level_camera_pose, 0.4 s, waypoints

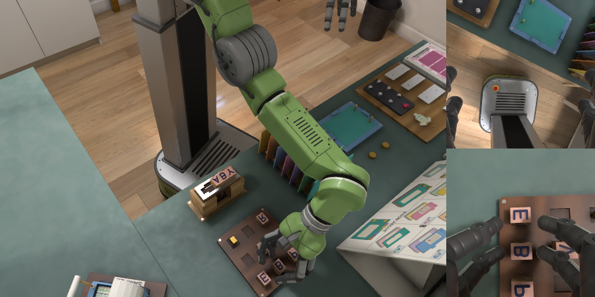R 124 752 228, -39 87 -30, -60 1 80, 34, tips 18 -25 146, 18 25 147, -18 25 146, -18 -25 146. L 333 548 847, 11 94 -33, -47 -24 -85, 126, tips 18 74 147, 18 -74 147, -18 -74 147, -18 74 147. Base. Camera 805, 1 81 59, 100 -1 0
R531688307461587470440501580034t500500500i500500500m500500500r500500500 L583637462511594467453476415126t500500500i500500500m500500500r500500500 B500500500

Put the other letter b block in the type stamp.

R531691307461587469440501580025t500504500i500494500m500495500r500504500
